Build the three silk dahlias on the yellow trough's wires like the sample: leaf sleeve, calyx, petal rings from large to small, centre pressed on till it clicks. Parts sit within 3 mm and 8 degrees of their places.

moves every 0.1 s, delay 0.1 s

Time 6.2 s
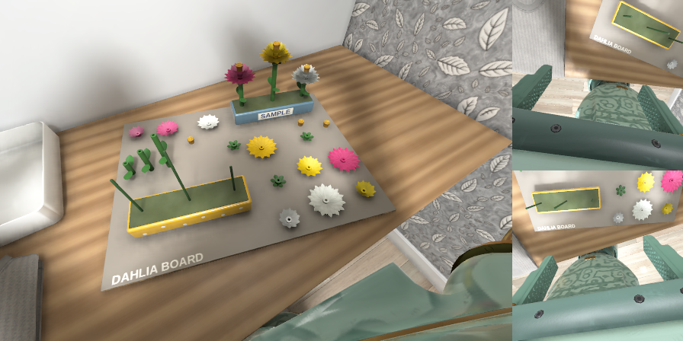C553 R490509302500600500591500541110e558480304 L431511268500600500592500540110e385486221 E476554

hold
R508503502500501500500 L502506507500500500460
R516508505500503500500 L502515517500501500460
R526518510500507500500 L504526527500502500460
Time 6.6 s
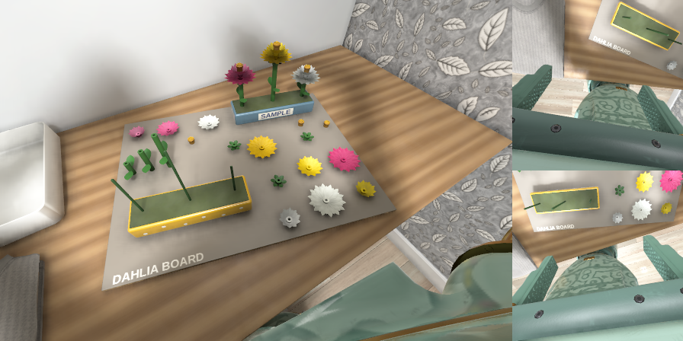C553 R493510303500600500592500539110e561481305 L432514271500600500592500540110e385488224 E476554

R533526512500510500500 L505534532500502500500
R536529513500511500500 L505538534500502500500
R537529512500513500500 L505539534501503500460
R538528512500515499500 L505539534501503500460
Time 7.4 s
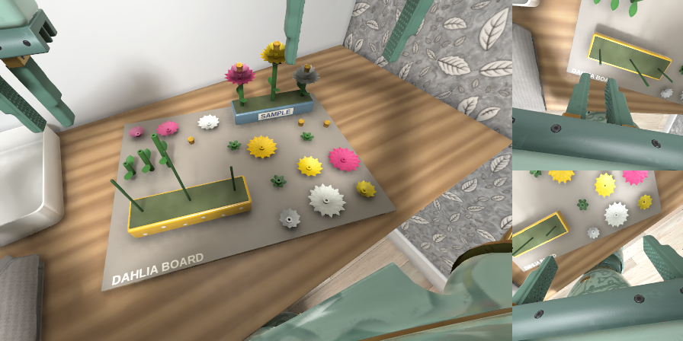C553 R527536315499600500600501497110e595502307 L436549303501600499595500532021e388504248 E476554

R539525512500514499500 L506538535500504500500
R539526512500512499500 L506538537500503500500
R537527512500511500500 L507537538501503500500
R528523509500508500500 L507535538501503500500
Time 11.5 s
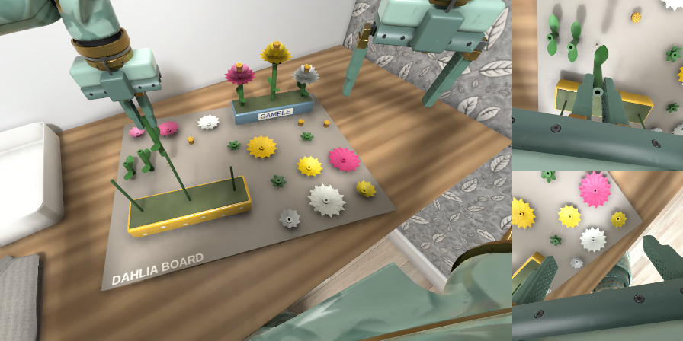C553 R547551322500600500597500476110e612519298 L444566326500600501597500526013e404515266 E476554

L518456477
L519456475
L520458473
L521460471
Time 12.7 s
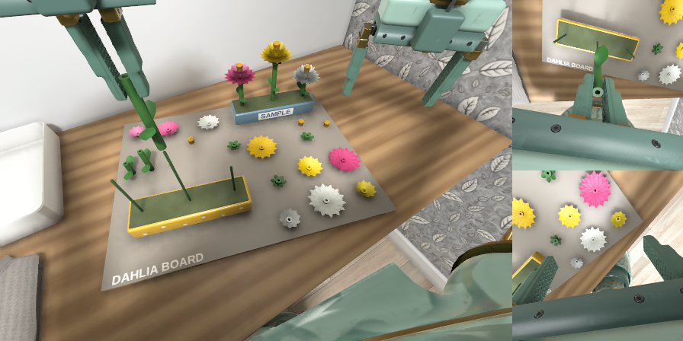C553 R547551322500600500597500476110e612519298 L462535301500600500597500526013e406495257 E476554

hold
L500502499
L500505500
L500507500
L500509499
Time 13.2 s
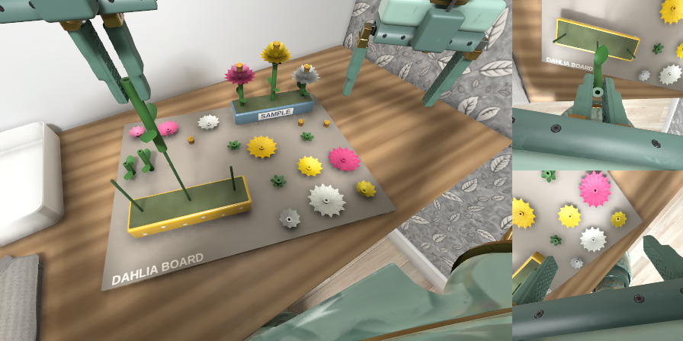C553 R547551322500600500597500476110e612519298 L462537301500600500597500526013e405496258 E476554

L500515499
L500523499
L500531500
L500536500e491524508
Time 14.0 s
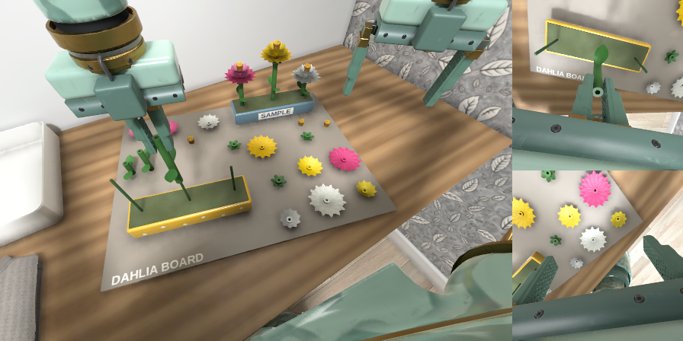C554 R547551322500600500597500476110e612519298 L462562301500600500597500526013e400513263 E476554

L500533499
L500527500
L500516499
L500506499
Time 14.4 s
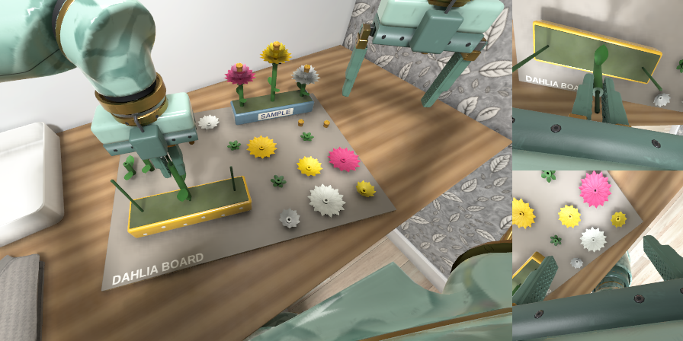C553 R547551322500600500597500476110e612519298 L461575301499600500597501526013e399520265 E476554

hold
L500500500
hold
hold
L500499499500500500509
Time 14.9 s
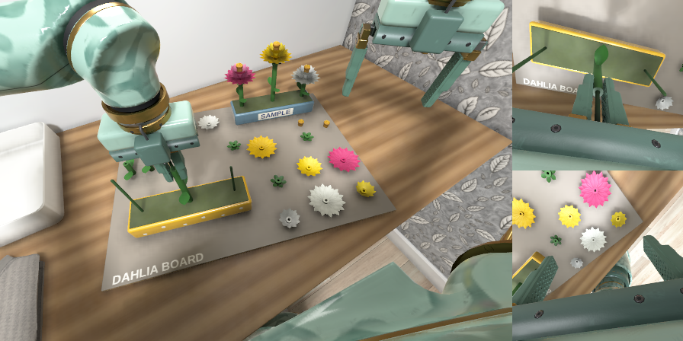C553 R547551322500600500597500476110e612519298 L461576301500600500597500526013e399520265 E476554

hold
hold
hold
L500498500
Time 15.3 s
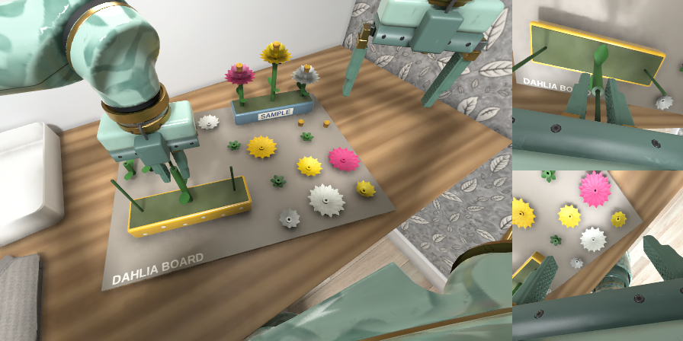C553 R547551322500600500597500476110e612519298 L461576301500600500597500526022e399520265 E476554

L500489500
L500480500
L499481503
L498489509
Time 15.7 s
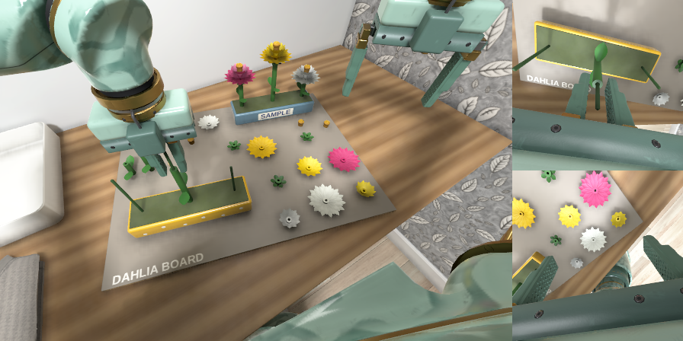C553 R547551322500600500597500476110e612519298 L461570302500600500597500526022e399516264 E476554

L493500522
L487510532
L478516534
L470518531
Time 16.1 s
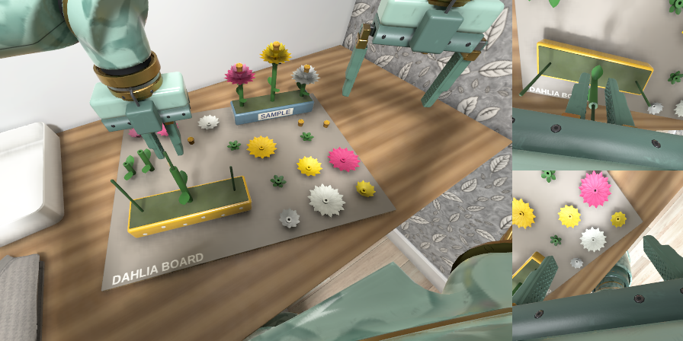C553 R547551322500600500597500476110e612519298 L455573314500600499597500526022e402517266 E476554

L462518524501499500500
L457518517
L456518516
L460518518
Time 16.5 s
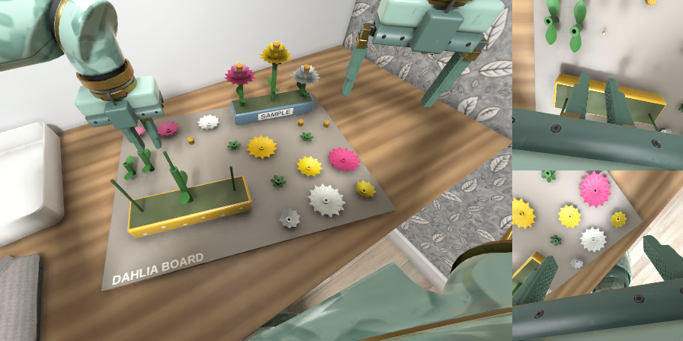C553 R547551322500600500597500476110e612519298 L436582324500600500596500526022e397522264 E476554

L471518517
L484517513
L494510507
L498502502
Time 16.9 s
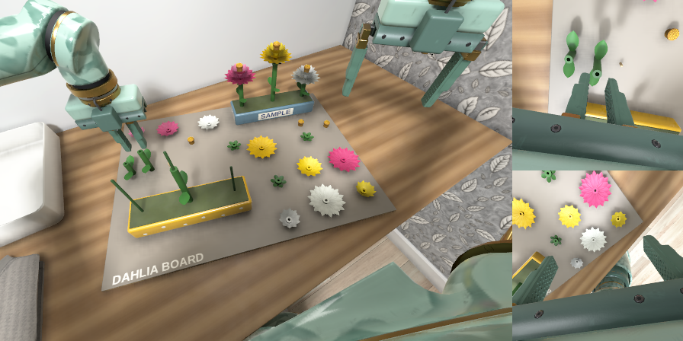C553 R547551322500600500597500476110e612519298 L430587329500600500596500526022e397526265 E476554

L500499500
hold
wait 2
L500505499
L500511499500501500496
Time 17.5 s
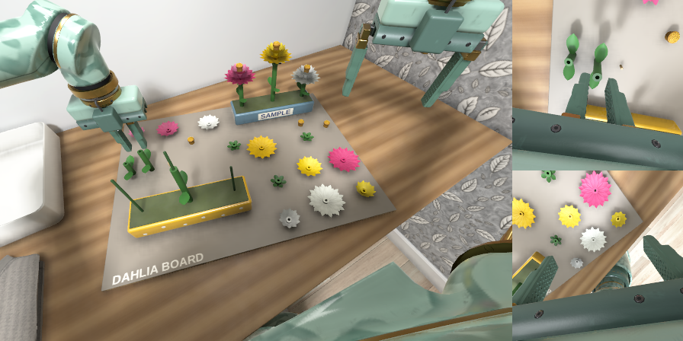C553 R547551322500600500597500476110e612519298 L429588329500600500596500526022e397527265 E476554

L500518500e499514501
L500521500
L501515499
L500506499
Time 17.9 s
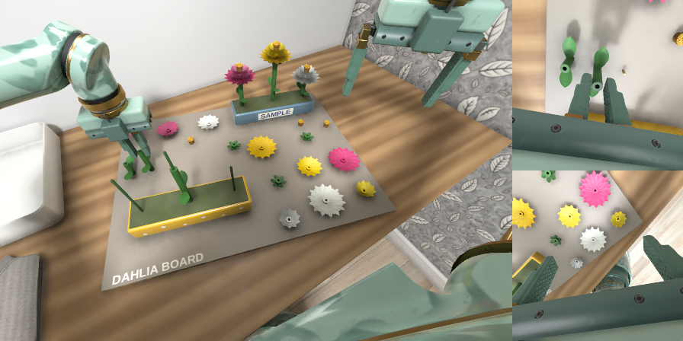C553 R547551322500600500597500476110e612519298 L429595329500600500597500526018e397532265 E476554

hold
L500500500
L500499500500500500497
hold
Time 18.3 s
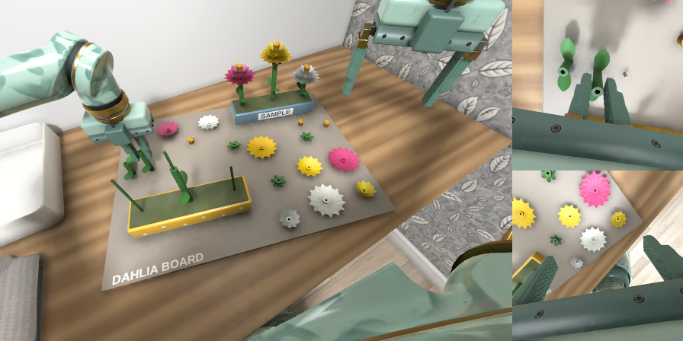C553 R547551322500600500597500476110e612519298 L429596329500600500597500526015e397532265 E476554

L500499499500500500497
hold
L500500500500500500497
hold
L500497499
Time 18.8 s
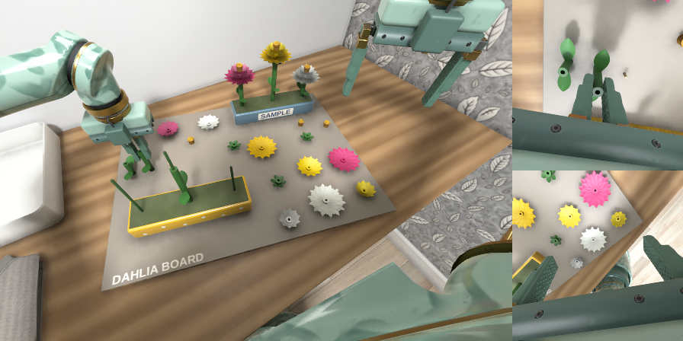C553 R547551322500600500597500476110e612519298 L429596329500600500597500526013e397532265 E476554

L500487499
L501474497
L504464488
L506460477
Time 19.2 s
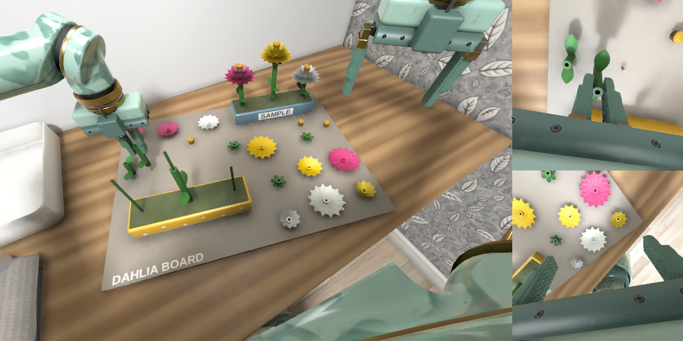C553 R547551322500600500597500476110e612519298 L430586327500600500597500526013e395526263 E476554

L506458470
L506456468
L506455468
L507456467
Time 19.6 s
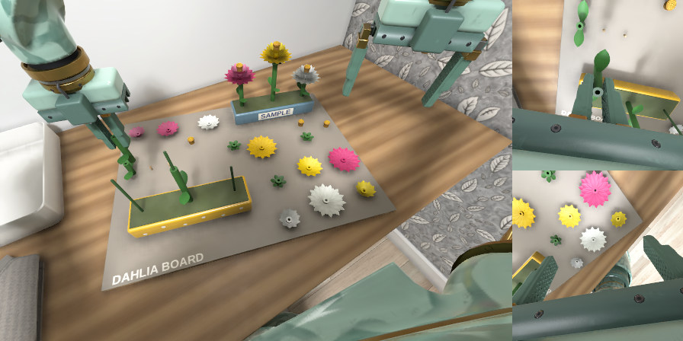C553 R547551322500600500597500476110e612519298 L433568314500600501597500526013e390514255 E476554

L511462463
L513471460
L512483465
L509493475e494499492
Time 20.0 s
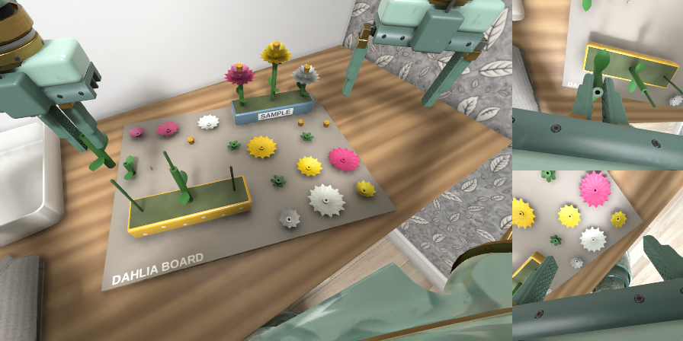C553 R547551322500600500597500476110e612519298 L438555297500600501597500526013e386507248 E476554

L505498487e496503497
L502500495
hold
hold
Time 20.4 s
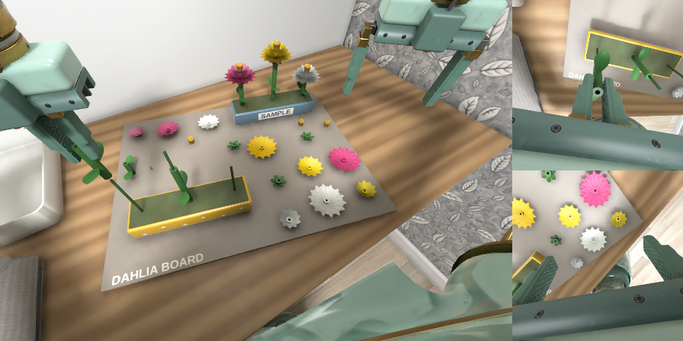C553 R547551322500600500597500476110e612519298 L439555295500600500597500526013e385507247 E476554

hold
hold
L500500500
L500501500
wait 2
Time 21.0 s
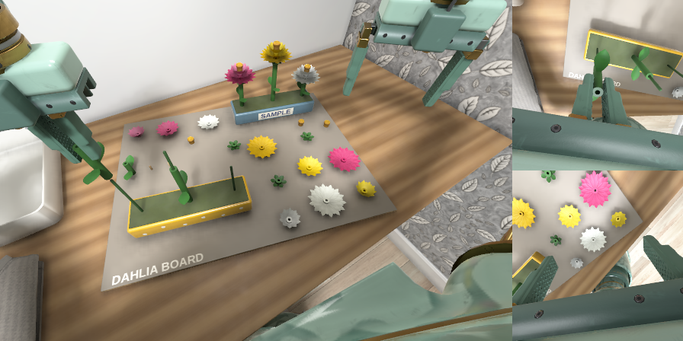C553 R547551322500600500597500476110e612519298 L439555295500600500597500526013e385508247 E476554

hold
L500501499
L500504499
L500506499
L500509499
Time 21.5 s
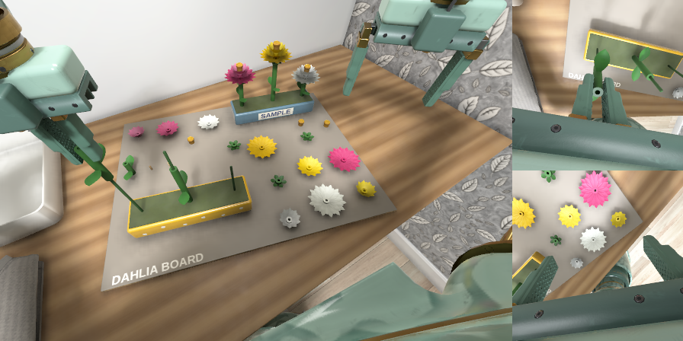C553 R547551322500600500597500476110e612519298 L439557295500600500597500525013e385509247 E476554

L500520499
L500531500
L500541500
L500547500
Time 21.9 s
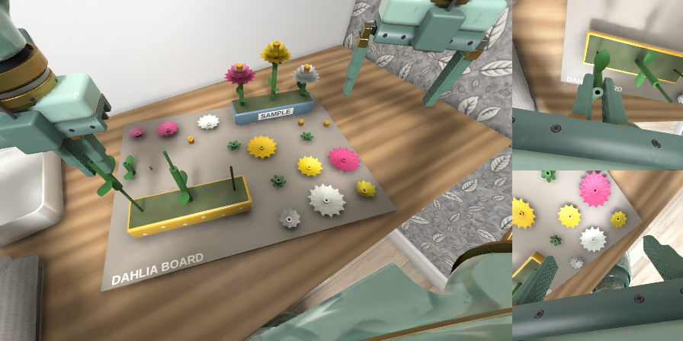C553 R547551322500600500597500476110e612519298 L439567295500600500597500526013e383516249 E476554

L500544499
L500536499
L500521499
L500508499
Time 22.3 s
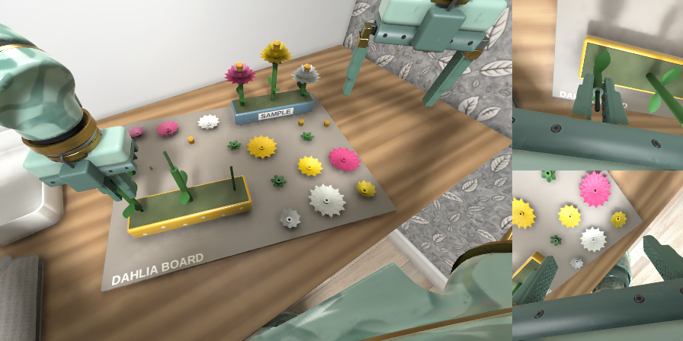C553 R547551322500600500597500476110e612519298 L438585295500600499597500526013e382524250 E476554

hold
L501500500
hold
hold
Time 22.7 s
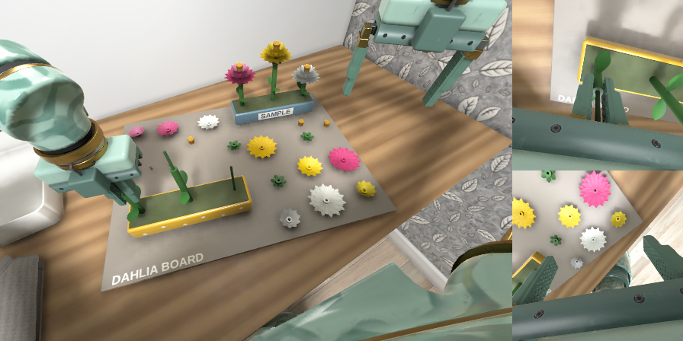C553 R547551322500600500597500476110e612519298 L438586295500600500597500526013e382525251 E476554

L500500499500501500509
hold
L500500500
hold
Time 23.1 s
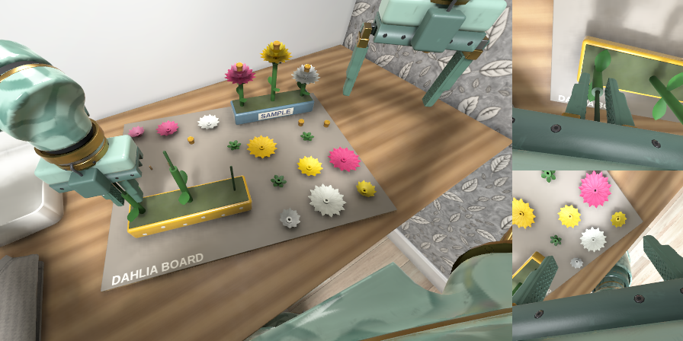C553 R547551322500600500597500476110e612519298 L438586295500600500597500525022e382525251 E476554

L500498500
L500488499
L500479500
L499481505
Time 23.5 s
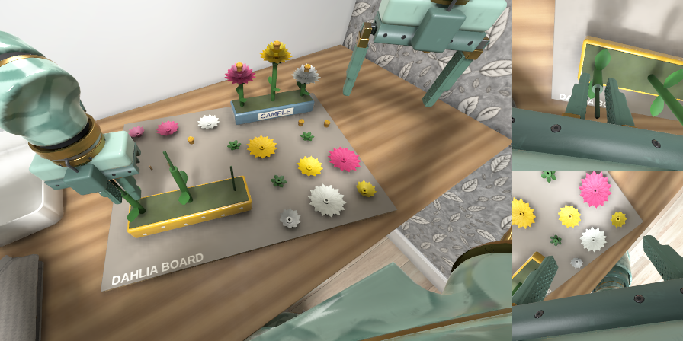C553 R547551322500600500597500476110e612519298 L438581295500600500597500525022e382522250 E476554

L497490512
L493502525
L488512535
L480518539
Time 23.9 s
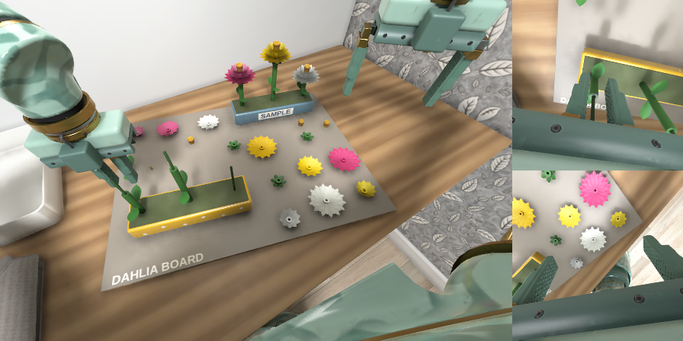C553 R547551322500600500597500476110e612519298 L434582307500600499597500525022e385522254 E476554

L473521538
L467521535
L466520531
L475518525
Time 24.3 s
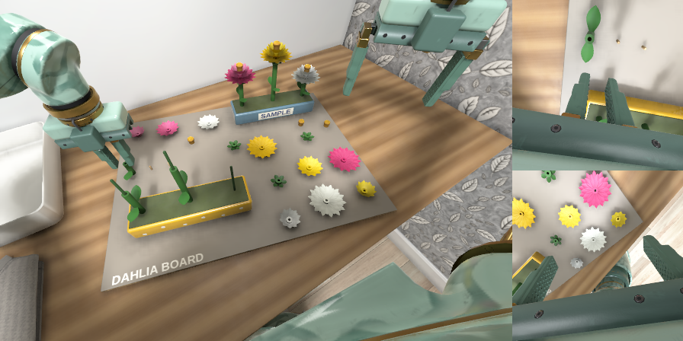C553 R547551322500600500597500476110e612519298 L422590321500600499597500525022e389527258 E476554

L486517518
L494511511
hold
hold
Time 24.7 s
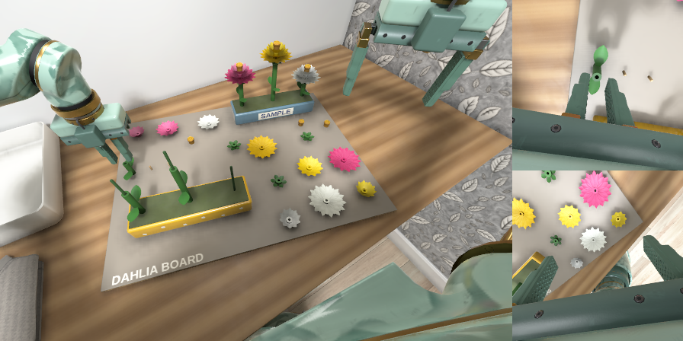C553 R547551322500600500597500476110e612519298 L419595326500600500597500525022e391530260 E476554

hold
hold
L500507499501499500500
L500514499501499500496
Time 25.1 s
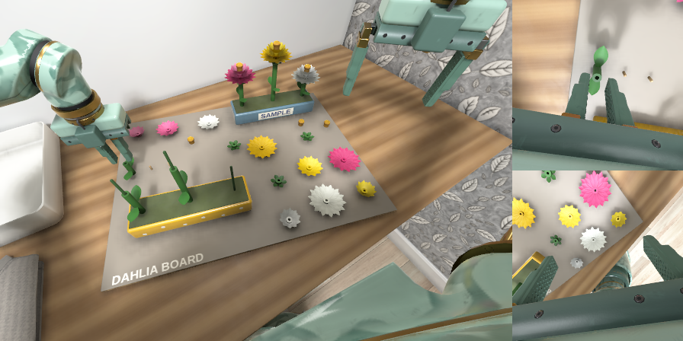C553 R547551322500600500597500476110e612519298 L419596326500600500597500525022e390530260 E476554

L500516499
L500513500
L500508500
L500504499
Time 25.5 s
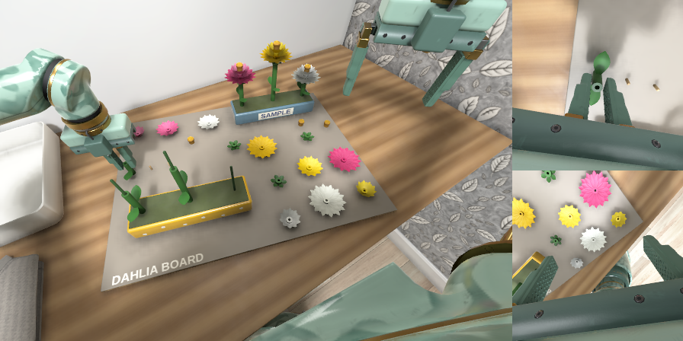C553 R547551322500600500597500476110e612519298 L419602326500600501597500526018e391534260 E476554

hold
hold
L500499500500500500497
hold
L500500499500500500497
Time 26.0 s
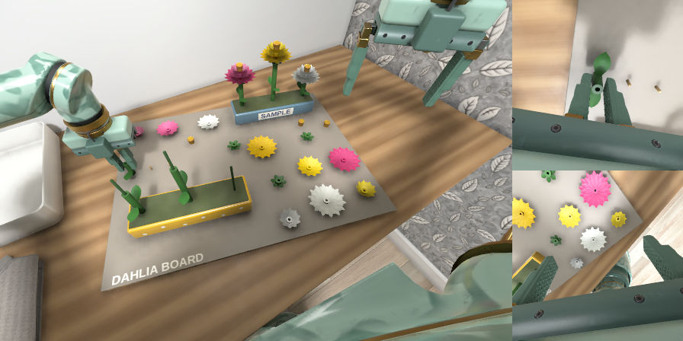C553 R547551322500600500597500476110e612519298 L419602326500600501597500526015e391534261 E476554

L500500499500500500497
L500499500500500500497
hold
L501497499500500500497
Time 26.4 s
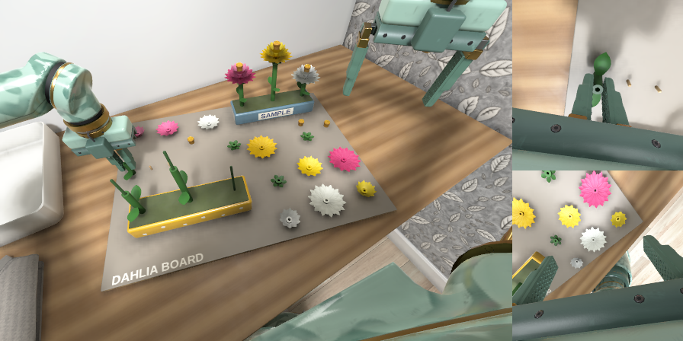C553 R547551322500600500597500476110e612519298 L419602326500600501597500526013e391534261 E476554

L501488499
L502477499
L513471496
L526470492e504487502
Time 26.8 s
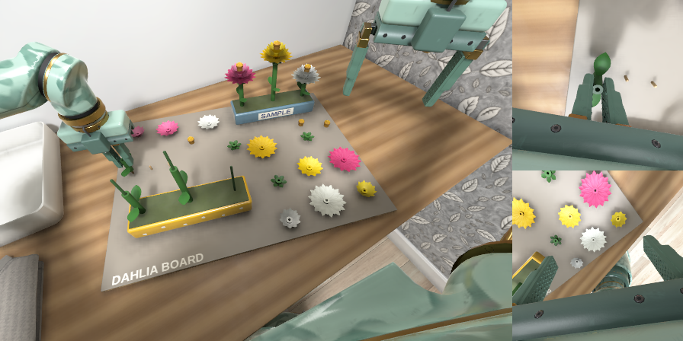C553 R547551322500600500597500476110e612519298 L421594325500600501597500526013e391529260 E476554

L538472491
L546474491
L549475492
L550477491
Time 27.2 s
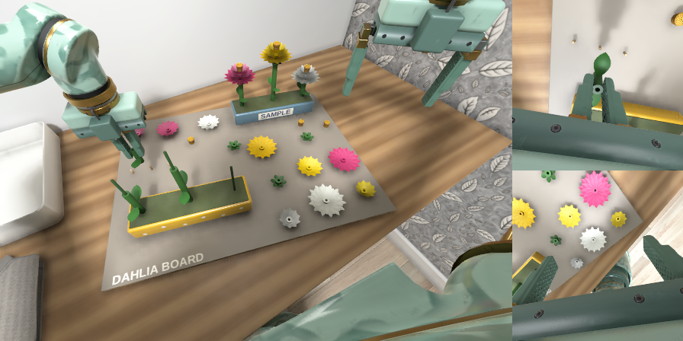C553 R547551322500600500597500476110e612519298 L439583322500600501597500526013e396524264 E476554

L550478489
L550480487
L550481485
L550483483
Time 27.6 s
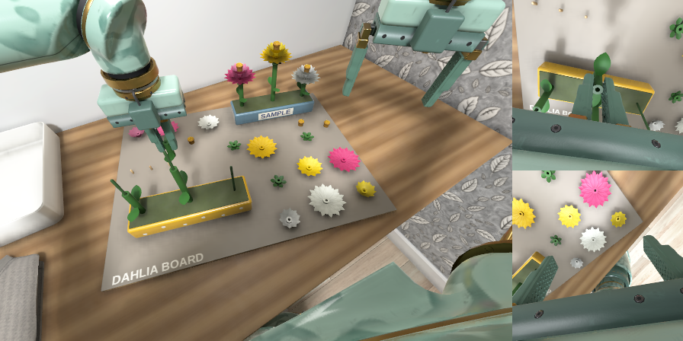C553 R547551322500600500597500476110e612519298 L458575317499600500597500526013e407518269 E476554

L549484482
L547487481
L539493484
L527498488
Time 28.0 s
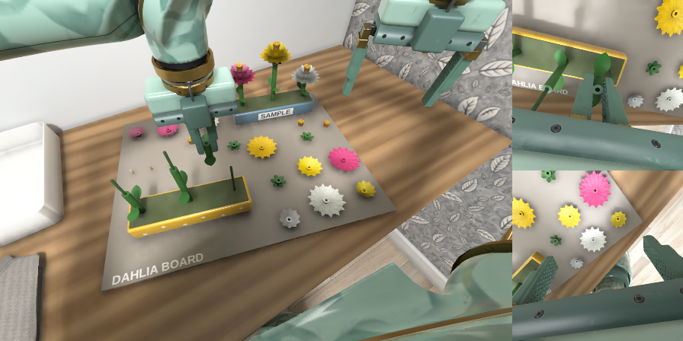C553 R547551322500600500597500476110e612519298 L481569309499600500597501526013e418515273 E476554

L514500494
L504500498
hold
hold
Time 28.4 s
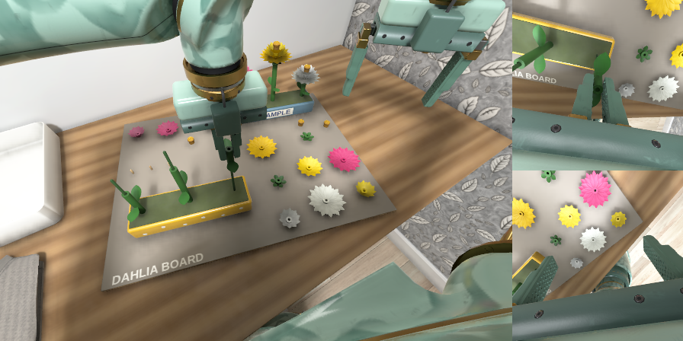C553 R547551322500600500597500476110e612519298 L484569307499600500597500526013e421515274 E476554

L500502499
L499504499499501500500
L499506500
L500509500e499509502
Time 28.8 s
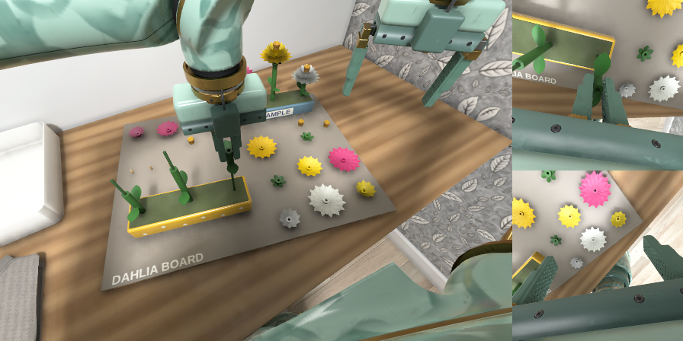C553 R547551322500600500597500476110e612519298 L484570307500600499597501525013e420516274 E476554

L500515499e498514503
L500523499
L500530500
L500533499
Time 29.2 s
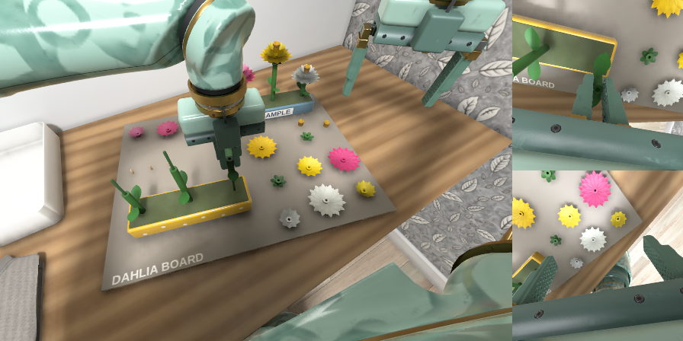C553 R547551322500600500597500476110e612519298 L484581307499600499597501525013e420523275 E476554

L500531499
L500526499
L500516500
L500507500
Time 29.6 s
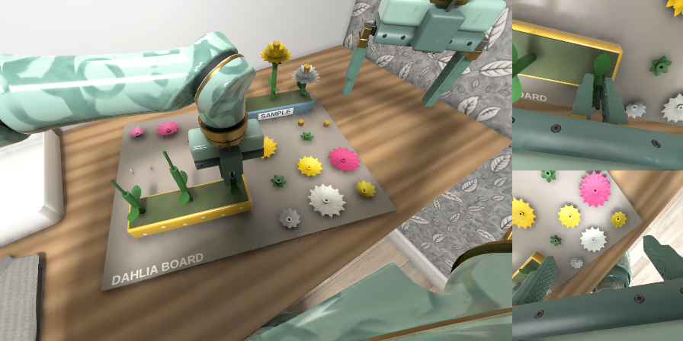C553 R547551322500600500597500476110e612519298 L484591307499600499597501525013e420529276 E476554

hold
hold
L500500499500500500509
hold
